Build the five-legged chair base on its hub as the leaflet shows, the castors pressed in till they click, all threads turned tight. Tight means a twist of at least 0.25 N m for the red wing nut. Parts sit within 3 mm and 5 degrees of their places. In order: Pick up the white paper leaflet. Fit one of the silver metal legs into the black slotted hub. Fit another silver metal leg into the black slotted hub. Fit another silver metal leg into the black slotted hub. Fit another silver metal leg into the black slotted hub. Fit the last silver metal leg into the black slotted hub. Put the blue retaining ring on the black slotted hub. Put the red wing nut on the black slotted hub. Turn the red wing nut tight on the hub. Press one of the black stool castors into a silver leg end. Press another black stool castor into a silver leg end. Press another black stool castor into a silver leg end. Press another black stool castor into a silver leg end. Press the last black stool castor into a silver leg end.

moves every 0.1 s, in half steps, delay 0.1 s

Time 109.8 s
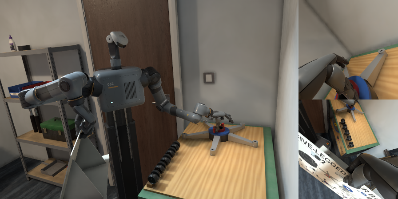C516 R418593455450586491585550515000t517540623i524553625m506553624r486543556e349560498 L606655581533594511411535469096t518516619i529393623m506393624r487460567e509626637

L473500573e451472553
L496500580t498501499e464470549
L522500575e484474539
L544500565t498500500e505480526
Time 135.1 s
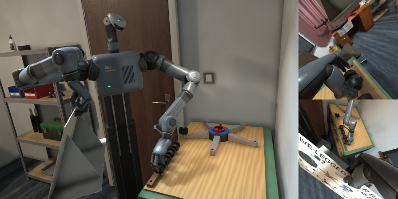C516 R418568455451586491585550515000t517540623i524553625m506553624r486543556e349535498 L498664492500600500553500585056t517488624i527416625m506417624r487459566e559573575

L501514502t500505500i500498500m500497500r500500501
Lt500510500m500495501
Lt500506500i500498500m500497500
Lt500501500m500499500
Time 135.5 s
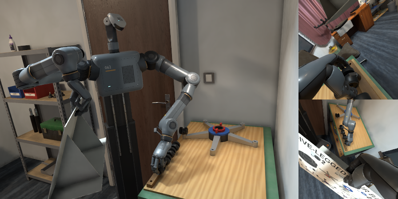C516 R418568455451586491585550515000t517540623i524553625m506553624r486543556e349535498 L498666492499600500553500585063t517493624i527414625m506414625r487459567e558575575

hold
Lt500496500i500502500m500503500
Lt500491500i499508500m500508500
L500500500t500488500i499511500m500512500
Lt500489500i499511500m500512500
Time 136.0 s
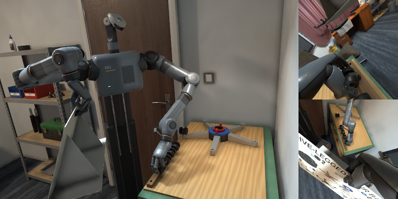C516 R418568456451586491585550515000t517540623i524553625m506553624r486543556e349535498 L498665492499600500553500585052t517487624i527419625m506419625r487459567e558575575

Lt501486498i500505499m500506498r500500499
Lt503464490i499515497m500515495r500500497
Lt506446477i498525493m500524490
Lt506446476i498527493m500526490r500500497
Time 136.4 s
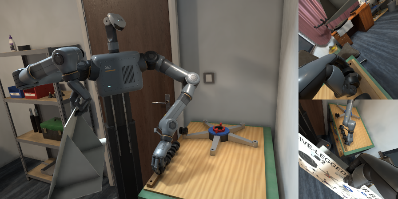C516 R418568455451586491585550515000t517540623i524553625m506553624r486543556e349535498 L498666492500600500553500585046t517484624i526422625m506421625r487459565e558575575

L500496500t507445474i497531491m500530488r500500497
L503476501r500500497
L506452504r500500497
L510426509500496500500t508449477i498528492m500528490r500500497
